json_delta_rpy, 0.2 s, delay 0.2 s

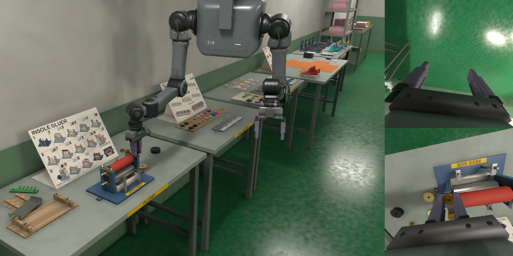R 423 -338 154, 0 0 -100, 97 -24 0, 23. L 417 279 328, 34 8 -94, 2 100 9, 94. Base. Camera 1787 349 908, -89 -26 -38, -29 96 2

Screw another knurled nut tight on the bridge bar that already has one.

{"right": {"rotation": {"roll": 0.0, "pitch": 0.0, "yaw": -22.9}, "grip": 0.10}}
